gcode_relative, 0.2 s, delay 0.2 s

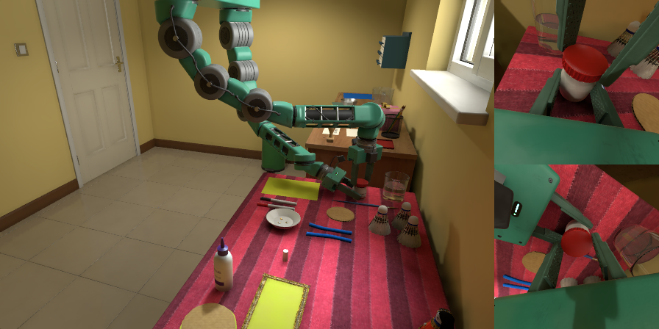R 592 -60 63, 0 0 -100, 75 66 0, 51. L 602 -63 16, 92 -19 -34, -20 -98 0, 48. Base. Camera 552 -1176 573, -31 87 -39, 94 33 0

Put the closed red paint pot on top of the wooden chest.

T1 G91 G1 X0.1 Y0.8 Z-3.4 A0.0 B0.1 C-1.0 S42.0
T2 G91 G1 X0.0 Y0.0 Z0.0 A0.0 B0.0 C0.0 S38.0
